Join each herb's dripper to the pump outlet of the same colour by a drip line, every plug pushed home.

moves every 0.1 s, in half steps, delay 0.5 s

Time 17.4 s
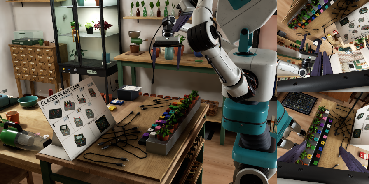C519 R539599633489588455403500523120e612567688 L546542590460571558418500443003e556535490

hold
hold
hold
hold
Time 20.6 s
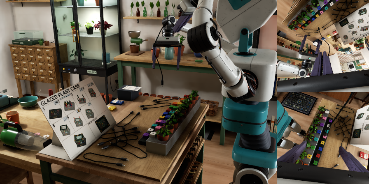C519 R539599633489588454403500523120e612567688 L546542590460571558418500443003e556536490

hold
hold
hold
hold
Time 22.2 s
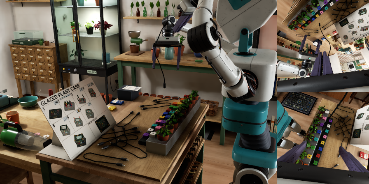C519 R539599633489588454403500523120e612567688 L546542590460571558418500443003e556536490

hold
hold
hold
hold
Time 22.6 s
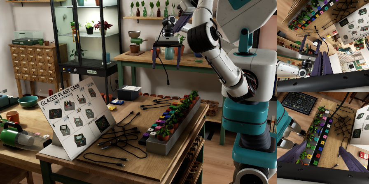C519 R539599633489588454403500523120e612567688 L546542590460571558418500443003e556536490

hold
hold
hold
hold
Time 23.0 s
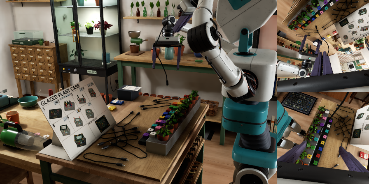C519 R539599633489588454403500523120e612567688 L546542590460571558418500443003e556536490

hold
hold
hold
hold
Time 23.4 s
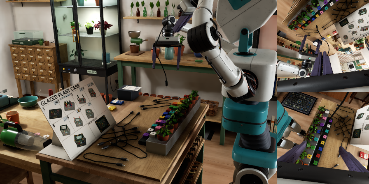C519 R539599633489588454403500523120e612567688 L546542590460571558418500443003e556536490

hold
hold
hold
hold
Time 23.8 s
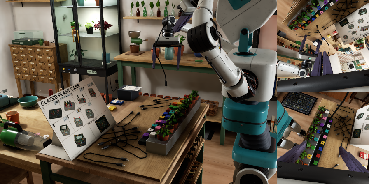C519 R539599633489588454403500523120e612567688 L546542590460571558418500443003e556536490

hold
hold
hold
R502514492499500497460
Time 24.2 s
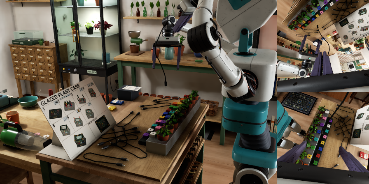C519 R539599633489588454403500523120e612567688 L546542590460571558418500443003e556536490

R502530483500500496460
R502546467500500496460
R502554454500500496500
R497546446500500496460
R491532441499500497460e475502480
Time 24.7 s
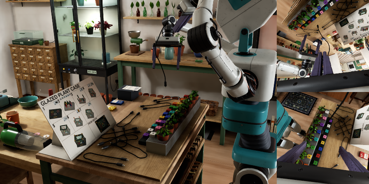C519 R539600632490588454403500523120e612567688 L546542590460571558418500443003e556536490

R489518444500500500460
R490508454500500500460
R493504467500500500466
R494502481
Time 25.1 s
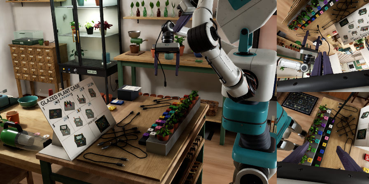C519 R539610624493589455403504523081e608571687 L546542590460571558418500443003e556536490

R497500492
hold
hold
R500500500500500500466
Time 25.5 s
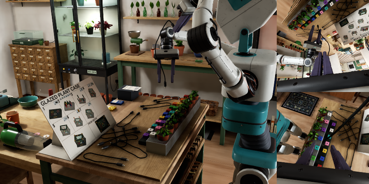C519 R537614613494589455403505523036e603571682 L546542589460571558418500443003e556536490

hold
hold
hold
hold
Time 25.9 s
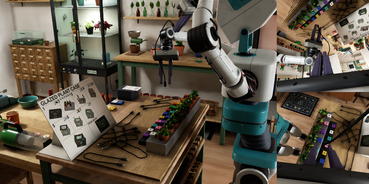C519 R537614611494589455403505523034e602571682 L546542590460571558418500443003e556536490

hold
R501504498 L496506500502498501500
R501512494 L488514501501494503500
R502526488499500502500 L478528500500490504500
R505536482498500504500 L469540499502488505500
R505546478496500503500e503518508 L457554500503484508500
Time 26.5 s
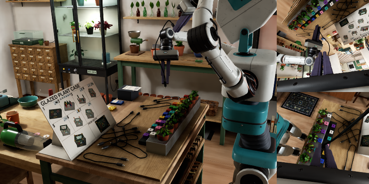C519 R537614611494589455403505523011e602571682 L546542590460571558418500443003e556536490

R504552475496500503500 L451566499504478509500
R503554477498500504500 L446572499505476512500
R503554481497500505500 L442574499505476512500e489512494
R503556486 L442574499505476512500e490508502
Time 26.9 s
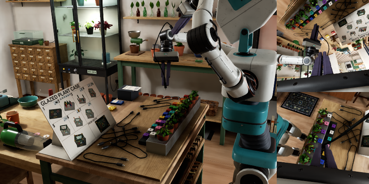C519 R537618609493589454403504523011e602573683 L543547590455569556421498439003e555538488

R501556489496500503500 L445574498505476512500e485508510
R500550487 L446572499505478512500e482508517
R502542483499500502500 L449568498505480512500
R503530477 L458556498504482509500
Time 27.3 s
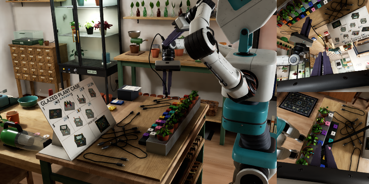C519 R538629604491588453403502523011e602578684 L531562590441563550433495426003e552541486

R505520473 L467542498503486508500
R504512480 L476528499503490506500
R502506488 L487518500503494504500
R501502494 L494510499
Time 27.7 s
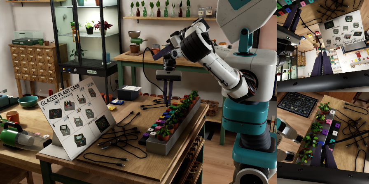C519 R538641601489586451403501522011e601584684 L519578589427556541447493415003e549543490

hold
hold
R499502497
R497508496
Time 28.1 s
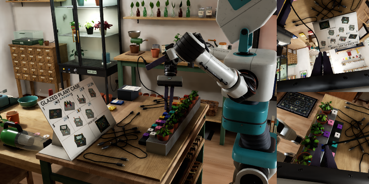C519 R539645596489586451403500523011e600585683 L512587589421550535456493411003e545544494

R499512497
R500512500
R500512500
R500512500
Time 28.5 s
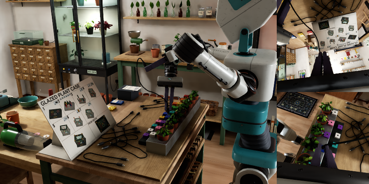C519 R539646595489586451403500522011e599585682 L512588589421550534456492410003e545544494

R500514500
hold
L500500500
hold
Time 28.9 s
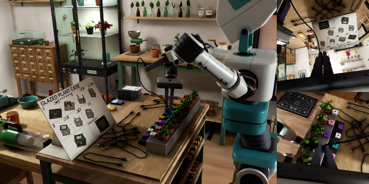C519 R539647595489586451403500523011e599587682 L512588589421550534456492410003e545544494

hold
R501512498
R499518497
R499522497
R499524497e500502500
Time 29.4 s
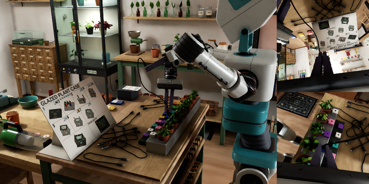C519 R539649595489586451403500523011e599587682 L512588589421550534456492410003e545544494

R501526498
R501524498
R499524497
R499522497
R501516498
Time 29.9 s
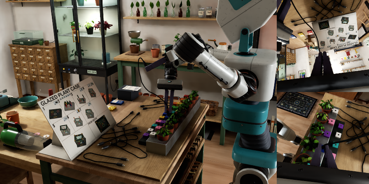C519 R539650595488586450403500523011e599587682 L512587589421550534456492410003e545544494

R500510500
R500508500
hold
hold
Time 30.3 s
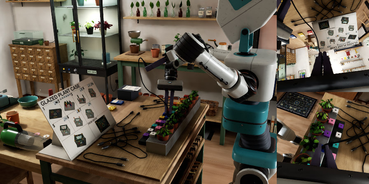C519 R539650595488586450403500523011e599587682 L512587589421550534456492410003e545544494

R501502498
R501498498
R500496500
hold
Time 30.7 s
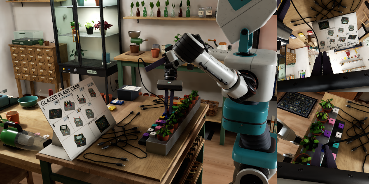C519 R539650595488586450403500523011e599587682 L512588589421550534456492410003e545544494

hold
hold
hold
R500494500
R500492500
